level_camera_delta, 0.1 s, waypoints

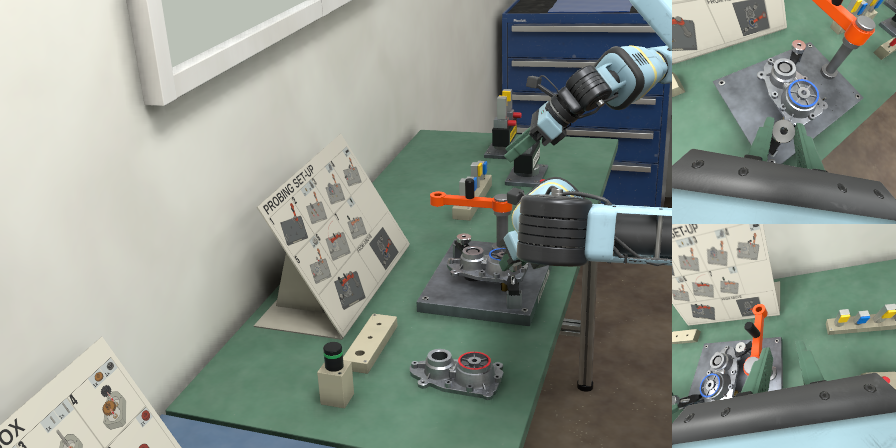R 327 676 1816, -72 67 18, 24 0 97, 33. L 278 790 1524, -27 72 64, 92 1 39, 29. Base. Camera 902, -3 41 91, 100 8 0

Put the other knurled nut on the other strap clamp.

R500500500500499500500 L499504500501499500488 B501500500
